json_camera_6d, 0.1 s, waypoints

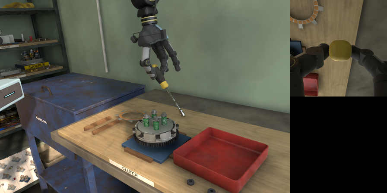R 47 -95 865, 17 96 24, 67 -29 69, 27, tips 0 -25 175, 30 95 177, 0 25 178, -30 94 176. Camera 371, -7 -94 -32
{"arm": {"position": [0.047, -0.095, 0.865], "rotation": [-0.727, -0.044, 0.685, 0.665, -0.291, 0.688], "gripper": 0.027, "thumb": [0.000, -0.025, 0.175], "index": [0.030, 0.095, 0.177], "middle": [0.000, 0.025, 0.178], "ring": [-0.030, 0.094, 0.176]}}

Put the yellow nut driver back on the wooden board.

{"arm": {"position": [0.026, -0.060, 0.897], "rotation": [-0.736, -0.107, 0.668, 0.666, -0.289, 0.688], "gripper": 0.011, "thumb": [0.000, -0.018, 0.173], "index": [0.030, 0.094, 0.177], "middle": [0.000, 0.013, 0.174], "ring": [-0.030, 0.094, 0.176]}}
